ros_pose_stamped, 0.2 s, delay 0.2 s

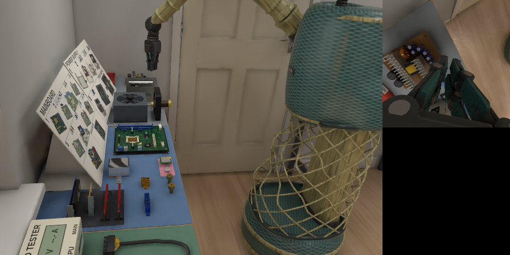R 814 -452 105, 0 0 -100, -76 65 0, 8. Base. Camera 807 1332 638, -12 -88 -45, -99 10 7
pose: {position: {x: 0.8141, y: -0.4515, z: 0.1049}, orientation: {x: 0.416, y: -0.910, z: 0.003, w: 0.000}}
gripper: {position: 0.0076}
base: {forward: 0.0000, left: 0.0000, turn_left: 0.000}

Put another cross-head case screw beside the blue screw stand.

pose: {position: {x: 0.8169, y: -0.4483, z: 0.0733}, orientation: {x: 0.416, y: -0.909, z: 0.002, w: 0.001}}
gripper: {position: 0.0000}
base: {forward: 0.0000, left: 0.0000, turn_left: 0.001}
